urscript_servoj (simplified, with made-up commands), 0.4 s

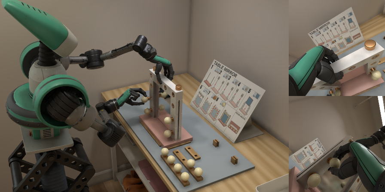R joints 47 -5 -92 74 -64 -95 78, 499 119 153, 88 -35 -32, 41 23 88, 26, tips 15 26 124, 24 67 125, 5 67 125, -10 42 56, -22 42 51. L joints 76 21 -55 96 44 -91 61, 565 -1 300, 0 -19 -98, -100 -1 0, 30, tips 15 -24 124, 21 -69 125, 4 -69 125, -13 -70 121, -28 -69 109. Torso joints 265. Base. Camera -106 -1275 1026, 35 80 -49, 91 -41 -2
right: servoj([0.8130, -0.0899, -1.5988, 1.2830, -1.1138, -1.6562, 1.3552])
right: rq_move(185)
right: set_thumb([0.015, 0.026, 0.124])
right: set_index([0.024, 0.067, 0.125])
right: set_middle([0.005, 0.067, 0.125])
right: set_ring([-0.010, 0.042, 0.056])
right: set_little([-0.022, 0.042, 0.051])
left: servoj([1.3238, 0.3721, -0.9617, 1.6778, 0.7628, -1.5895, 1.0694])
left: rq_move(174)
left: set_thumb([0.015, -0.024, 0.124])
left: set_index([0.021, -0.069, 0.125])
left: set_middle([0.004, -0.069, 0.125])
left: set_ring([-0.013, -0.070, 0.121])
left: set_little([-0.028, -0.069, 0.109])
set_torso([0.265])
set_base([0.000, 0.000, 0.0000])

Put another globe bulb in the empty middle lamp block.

right: servoj([0.8152, -0.0882, -1.6026, 1.2741, -1.1196, -1.6526, 1.3666])
right: rq_move(224)
right: set_thumb([0.017, 0.048, 0.117])
right: set_index([0.022, 0.055, 0.122])
right: set_middle([0.005, 0.056, 0.122])
right: set_ring([-0.011, 0.042, 0.056])
right: set_little([-0.021, 0.042, 0.051])
left: servoj([1.3235, 0.3724, -0.9618, 1.6766, 0.7607, -1.5890, 1.0705])
left: rq_move(215)
left: set_thumb([0.016, -0.052, 0.115])
left: set_index([0.020, -0.055, 0.121])
left: set_middle([0.004, -0.063, 0.123])
left: set_ring([-0.013, -0.068, 0.121])
left: set_little([-0.029, -0.067, 0.109])
